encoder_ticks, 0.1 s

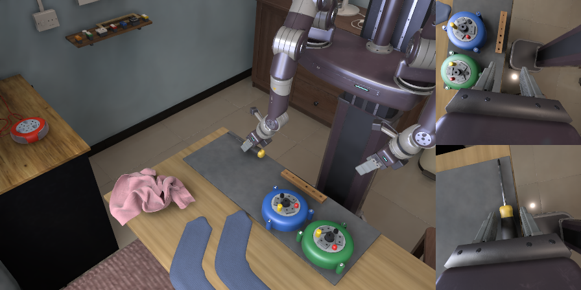R joints -16 53 68 62 -78 30 4, 318 -227 29, 0 -51 -86, -100 -1 1, 50. L joints 31 23 45 112 60 29 -2, 284 213 217, 1 -49 -87, -100 1 -2, 52. Torso joints 866. Base. Camera 1125 474 976, -50 -55 -67, -74 67 0
1865,2652,2820,2749,1161,2389,2096,50,2403,2313,2558,3321,2729,2383,2025,52,866,0,0,2048

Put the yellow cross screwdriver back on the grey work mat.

1865,2633,2824,2763,1161,2390,2095,50,2404,2313,2558,3321,2729,2383,2025,52,866,0,0,2048
